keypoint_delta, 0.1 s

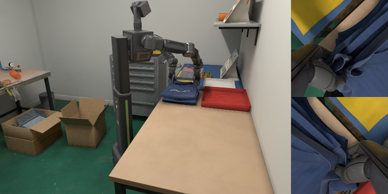R 423 615 1817, -22 62 -75, 18 79 59, 0, tips 20 48 99, 17 70 107, 2 38 105, -11 54 102, -23 55 92. L 232 615 1875, -23 62 -75, -18 -78 -60, 6, tips 14 -36 103, 18 -56 104, 2 -52 106, -11 -49 102, -23 -51 92. Base. Camera 1496, -1 37 93, 100 2 0

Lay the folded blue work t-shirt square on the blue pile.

R502506504498499499498499499t495507496i500499500m502494497r500501500l500500500 L500506504502504504500495497t501482491i500509497m502510496r500500500l500500500 B500500500
